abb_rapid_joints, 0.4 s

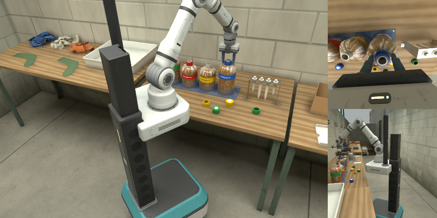R joints -12 33 101 0 45 -23, 597 111 223, 2 1 -100, 56 -83 0, 52. Torso joints 529. Base. Camera -424 -978 966, 36 72 -60, 87 -49 -8
MoveAbsJ [-11.6,33.0,100.6,0.3,45.2,-22.7], vmax, fine, tool0;
g_MoveTo 51.9;
Set_torso [529.5];
Set_base [0.0,0.0,0.0];

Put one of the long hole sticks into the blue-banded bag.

MoveAbsJ [-8.6,30.6,97.8,0.1,50.7,-25.6], vmax, fine, tool0;
Set_base [0.1,0.0,0.0];
